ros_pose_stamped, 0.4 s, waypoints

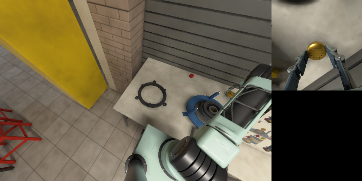R 674 -327 62, 15 -8 -98, 49 87 0, 54. Base. Camera -20 168 711, 45 25 -86, 49 -87 0
pose: {position: {x: 0.6744, y: -0.3270, z: 0.0623}, orientation: {x: 0.251, y: 0.964, z: -0.022, w: 0.086}}
gripper: {position: 0.0545}
base: {forward: 0.0000, left: 0.0000, turn_left: 0.000}

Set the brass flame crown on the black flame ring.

pose: {position: {x: 0.5811, y: -0.2730, z: 0.1607}, orientation: {x: 0.251, y: 0.964, z: -0.022, w: 0.084}}
gripper: {position: 0.0454}
base: {forward: -0.0001, left: 0.0000, turn_left: 0.000}
